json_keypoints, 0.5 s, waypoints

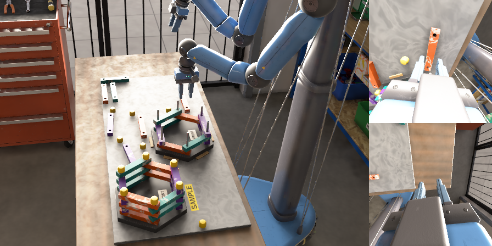R 397 -438 1114, 24 -16 -96, 15 -97 20, 32. L 395 -128 949, 0 0 -100, -100 0 0, 32. Base. Camera 743 1385 2020, -18 -76 -62, -98 19 4
{"right": {"points": [369.0, -418.6, 1229.1, 393.4, -412.7, 1108.9, 401.2, -463.0, 1119.2]}, "left": {"points": [395.3, -128.7, 1068.9, 369.2, -128.6, 948.9, 421.1, -128.4, 948.9]}, "base": [0.0, 0.0, 0.000]}

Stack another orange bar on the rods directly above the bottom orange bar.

{"right": {"points": [369.0, -418.9, 1229.0, 393.4, -413.0, 1108.8, 401.2, -463.3, 1119.1]}, "left": {"points": [395.3, -128.2, 1026.3, 369.3, -128.2, 906.3, 421.2, -128.0, 906.3]}, "base": [-0.1, 0.2, 0.000]}
